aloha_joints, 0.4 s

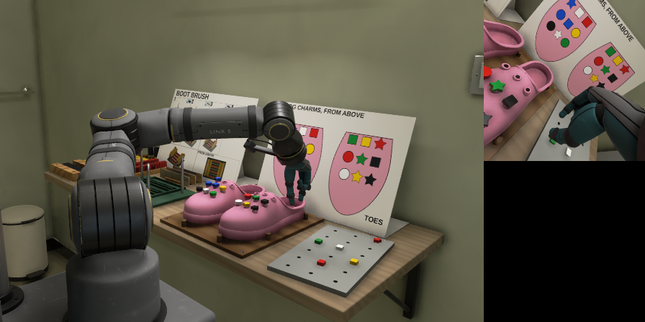R joints -64 76 -99 110 103 71 -55, 538 28 101, -1 0 -100, 100 6 -1, 12, tips 13 22 104, 13 57 106, 5 37 59. Torso joints 531. Base. Camera -238 -530 420, 71 67 -24, 69 -72 3
[-1.120, 1.332, -1.730, 1.914, 1.801, 1.240, -0.954, 0.15, 0.013, 0.022, 0.104, 0.013, 0.057, 0.106, 0.005, 0.037, 0.059, 0.531, 0.000, 0.000, 0.000]

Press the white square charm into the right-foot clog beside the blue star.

[-0.786, 1.355, -1.557, 1.781, 1.966, 1.252, -1.226, 0.16, 0.013, 0.021, 0.104, 0.013, 0.057, 0.106, 0.005, 0.037, 0.062, 0.531, 0.000, 0.000, 0.000]
